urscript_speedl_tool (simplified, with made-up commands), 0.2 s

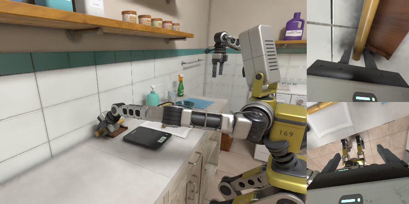R 386 154 1071, 0 100 0, 59 0 80, 110. L -292 433 873, -59 73 33, 64 68 -35, 37. Base. Camera 463, 0 29 96, 100 1 0

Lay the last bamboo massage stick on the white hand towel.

right: speedl(in_tool([0.000, 0.000, 0.000, 0.00, 0.00, 0.00]), a=5)
right: rq_move(0)
left: speedl(in_tool([-0.004, 0.001, -0.002, 0.00, 0.00, 0.00]), a=5)
left: rq_move(255)
set_base([0.000, 0.000, 0.00])
